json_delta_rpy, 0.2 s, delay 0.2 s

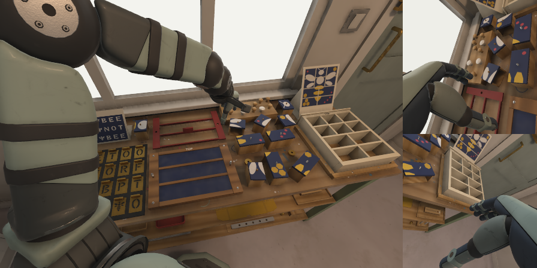R 430 -358 261, 0 0 -100, 100 0 0, 81, tips 13 -10 103, 18 89 104, 3 90 105, -11 90 102. L 548 137 243, 0 0 -100, -100 6 0, 72, tips 13 3 104, 20 -81 105, 5 -82 105, -9 -34 56. Base. Head 26 49. Camera 124 32 630, 59 29 -75, 44 -90 0

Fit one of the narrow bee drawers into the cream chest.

{"right": {"position": {"x": -0.1, "y": 0.3, "z": 0.1}}, "left": {"position": {"x": -5.8, "y": 41.8, "z": -14.8}, "rotation": {"roll": 0.0, "pitch": 0.0, "yaw": -5.7}, "grip": 0.65, "thumb": {"thumb_x": 0.0, "thumb_y": -11.0, "thumb_z": 0.9}, "index": {"index_x": 0.0, "index_y": 5.1, "index_z": 1.0}, "middle": {"middle_x": 0.0, "middle_y": 4.6, "middle_z": 0.0}, "ring": {"ring_x": 0.0, "ring_y": 0.1, "ring_z": -2.7}}}
